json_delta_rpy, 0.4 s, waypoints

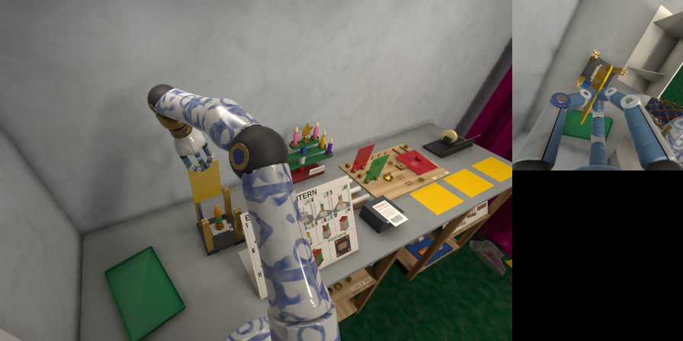R 648 -4 351, 8 -28 -96, -100 -1 -8, 0, tips 0 -10 147, 5 3 146, -5 4 146. Base. Camera 24 128 855, 68 -35 -65, -45 -89 1

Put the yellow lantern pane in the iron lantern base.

{"arm": {"position": {"x": 31.5, "y": -18.2, "z": 8.7}, "rotation": {"roll": -0.1, "pitch": 1.2, "yaw": -2.4}, "grip": 0.01, "thumb": {"thumb_x": 0.0, "thumb_y": 13.4, "thumb_z": -6.9}, "index": {"index_x": -15.7, "index_y": -9.4, "index_z": -10.7}, "middle": {"middle_x": 14.3, "middle_y": -9.3, "middle_z": -9.6}}, "base": {"forward": 0.0, "left": -0.1, "turn_left": 0.0}}
